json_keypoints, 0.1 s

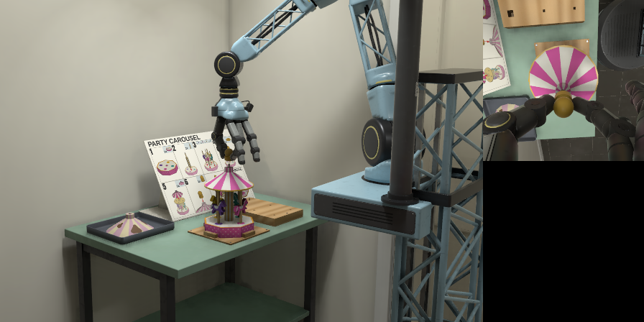R 572 92 262, 0 0 -100, -99 17 0, 21, tips 0 -23 175, 30 95 176, 0 21 177, -30 94 176. Camera -665 1568 618, 61 -76 -19, -78 -63 1
{"arm": {"points": [571.7, 92.0, 382.4, 592.1, 88.1, 262.5, 551.8, 95.0, 262.4], "thumb": [0.0, -23.3, 175.0], "index": [30.3, 95.2, 176.0], "middle": [0.0, 20.8, 177.4], "ring": [-30.3, 94.3, 176.4]}}

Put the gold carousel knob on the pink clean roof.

{"arm": {"points": [570.2, 90.9, 378.3, 584.2, 89.3, 258.4, 558.3, 92.8, 258.2], "thumb": [0.0, -15.1, 172.4], "index": [30.3, 94.3, 176.3], "middle": [0.0, 8.4, 173.3], "ring": [-30.3, 94.3, 176.7]}}
